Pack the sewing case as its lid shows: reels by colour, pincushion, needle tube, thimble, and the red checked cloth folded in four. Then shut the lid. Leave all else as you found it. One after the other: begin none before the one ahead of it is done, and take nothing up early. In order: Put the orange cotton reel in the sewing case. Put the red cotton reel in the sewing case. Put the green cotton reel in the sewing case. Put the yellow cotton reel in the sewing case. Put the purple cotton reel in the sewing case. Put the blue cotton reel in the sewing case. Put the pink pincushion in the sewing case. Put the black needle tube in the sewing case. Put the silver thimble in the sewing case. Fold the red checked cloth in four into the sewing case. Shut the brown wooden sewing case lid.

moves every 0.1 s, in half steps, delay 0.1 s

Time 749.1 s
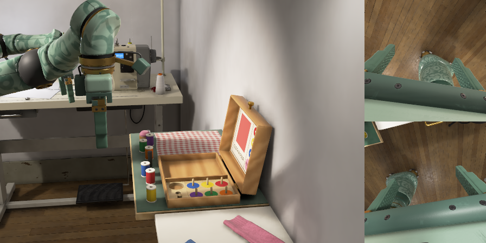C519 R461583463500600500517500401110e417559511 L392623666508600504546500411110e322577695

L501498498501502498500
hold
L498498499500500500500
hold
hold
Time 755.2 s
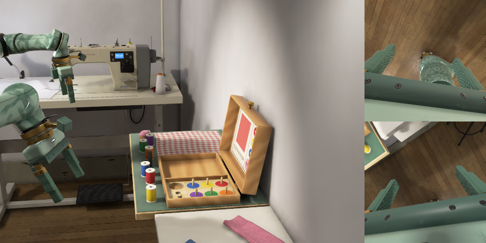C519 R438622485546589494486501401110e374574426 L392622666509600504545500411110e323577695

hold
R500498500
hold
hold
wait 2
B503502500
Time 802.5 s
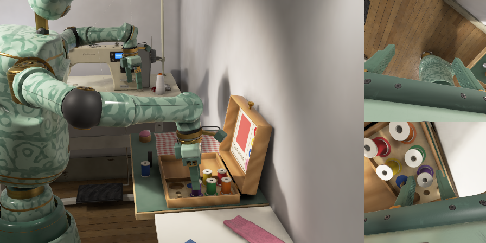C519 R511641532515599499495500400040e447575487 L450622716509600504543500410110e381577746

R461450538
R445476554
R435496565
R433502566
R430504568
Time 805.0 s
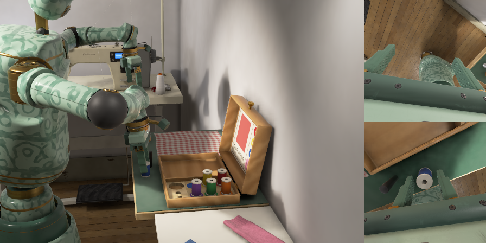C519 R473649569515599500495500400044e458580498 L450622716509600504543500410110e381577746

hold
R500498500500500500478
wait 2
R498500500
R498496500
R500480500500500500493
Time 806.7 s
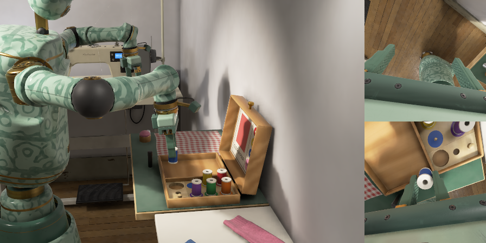C519 R499631552514599500496500400027e451572491 L450622716509600504543500410110e381577746

R555522462
R530526478
R509526491
R500516498
hold
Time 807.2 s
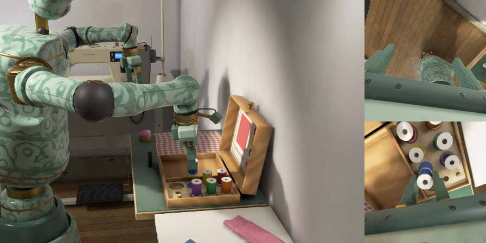C519 R509637545514599499495500400027e452574492 L450622716509600504543500410110e381577746

hold
R500506502
R502512502
R502516500
R500518500
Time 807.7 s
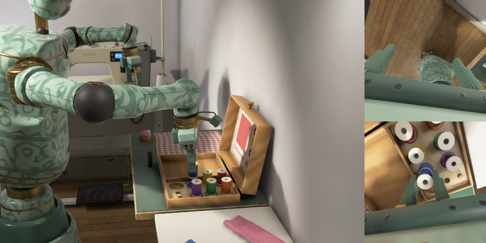C519 R510639546514599499495500400027e453575492 L450622716509600504543500410110e381577746

R498520500
R498520500
R498518500
R498512500
R500506500
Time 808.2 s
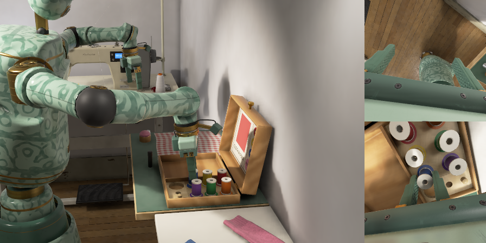C519 R509645546514599499496500400027e453577493 L450622716509600504543500410110e381577746

hold
hold
R498498500500500500513
hold
hold
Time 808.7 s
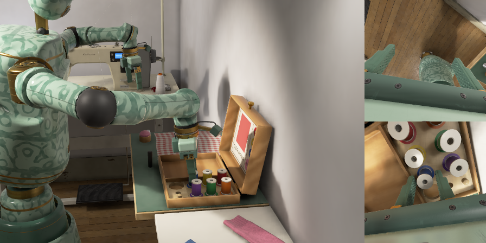C519 R509645546514599499495500400040e453577493 L450622716509600504543500410110e381577746

hold
R500496500
R500480500500496500500
R497460504500494500500
R488446524500492500500
R478444549500488502500
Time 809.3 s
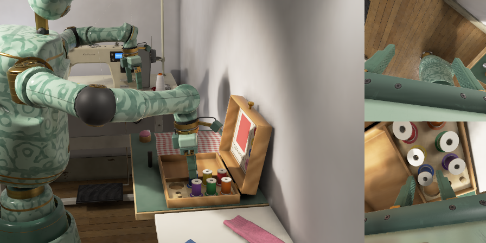C519 R509639547515599500498500400040e453574493 L450622716509600504543500410110e381577746

R468464572499486504500
R462488587499488504500
R459500593500488502500
R457502594500486502500
R455502594499486504500
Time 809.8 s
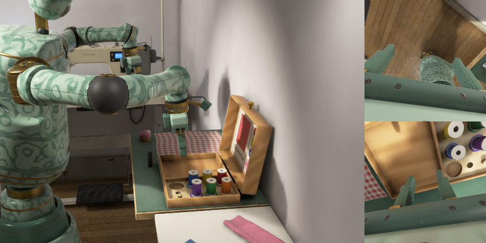C519 R499633568513599500511499401040e462571504 L450623716509600504543500410110e381577746

R457502594499486504500
R459500595502486502500
R457500594502486502500
R457502594502486502500
R457502592500486502500
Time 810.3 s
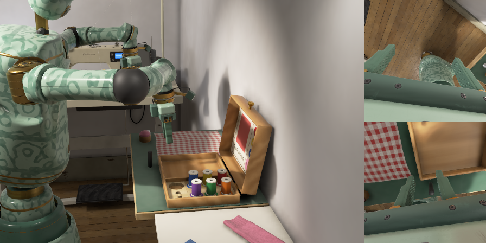C519 R487634595510600501524499403040e472571524 L450622716509600504543500410110e381577746

R457502592500486502500
R457502594502488502500
R457500594502488502500
R459500593502486502500
R459502593502486502500
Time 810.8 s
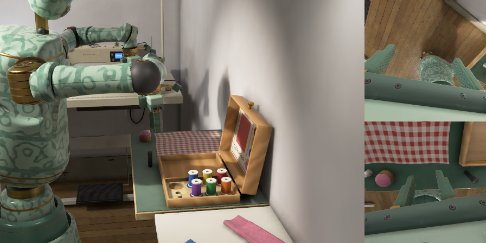C519 R475635621507600502536499407040e476572550 L450622716509600504543500410110e381577746

R459502589500488502500
R466508576500490502500
R472514560502494500500
R484520536
R494520515
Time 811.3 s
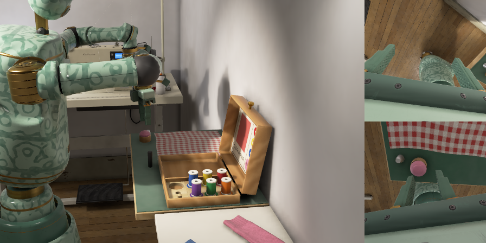C519 R465637641505600502544499410040e473574569 L450623716509600504543500410110e381577746

R499512504
R500504500
hold
hold
R500514500500500500514e500518500
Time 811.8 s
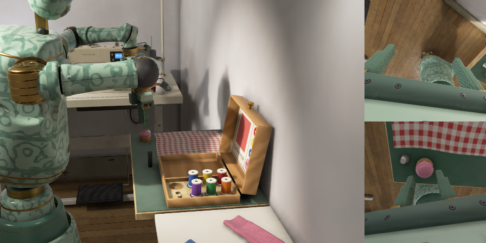C519 R465640642505600503544500410040e473575569 L450622716509600504543500410110e381577746

R500530500
R500540500
R500540500
R500530500
R498520500
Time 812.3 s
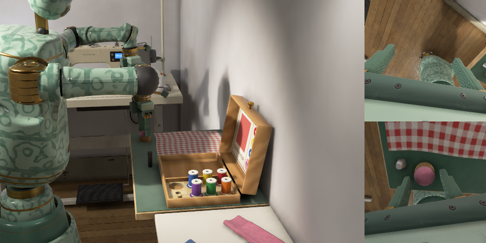C519 R465649643505600502544500410054e473582570 L450623716509600504543500410110e381577746

R498510500
hold
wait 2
R500498500500500500482
hold
hold
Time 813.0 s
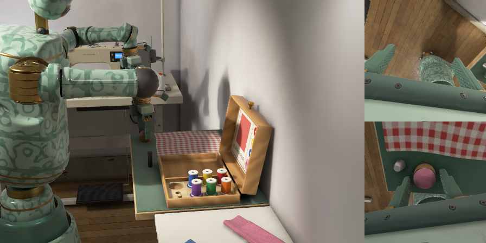C519 R465651643505600503544500410041e472583570 L450622716509600504543500410110e381577746

hold
R500488500
R500466500500504500495
R501440494500508500500
R505418485500510500500
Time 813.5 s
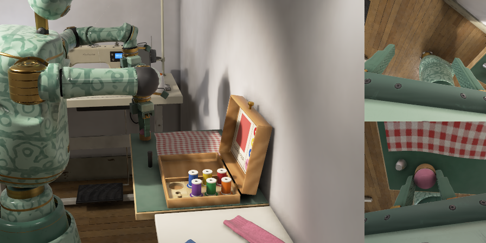C519 R465646643505600502542500409040e473578569 L450623716509600504543500410110e381577746

R510424461500512500500
R522452429500514500500e514476427
R529480405500514502500
R533494396498514502500
R531500394498514502500
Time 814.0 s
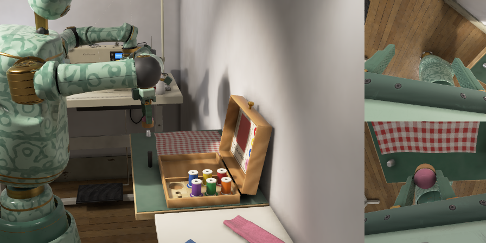C519 R471632626506600503531501405040e476571549 L450623716509600504543500410110e381577746

R531502394498514500500
R531502394498514500500
R531502394498514502500
R531502394498514502500e473506404
R533502396498514500500
